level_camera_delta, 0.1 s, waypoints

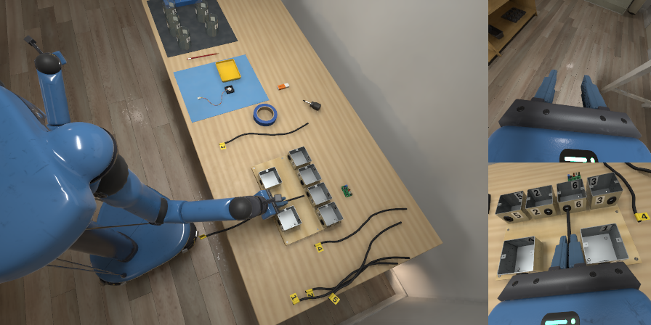R 207 971 280, 75 60 28, 37 -3 -93, 7. L -761 886 865, -45 57 68, 83 0 55, 48. Base. Camera 1048, 6 91 41, 100 -6 0

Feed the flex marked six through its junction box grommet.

R502510500500500500493 L500499500499502500500
